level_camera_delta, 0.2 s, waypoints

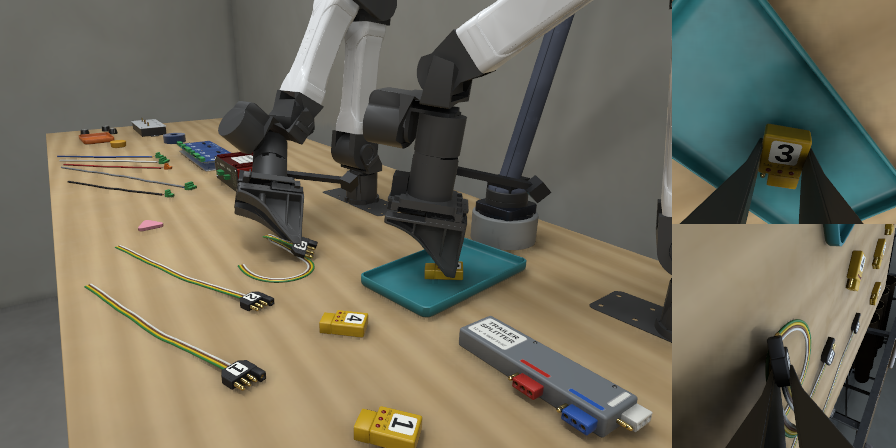R -64 280 694, 4 55 -83, 26 -81 -53, 9. L 149 283 606, -11 99 2, -23 0 -97, 31. Camera 305, -1 35 94, 100 2 0

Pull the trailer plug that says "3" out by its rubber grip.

R500501500500500500495 L500500500500500500495
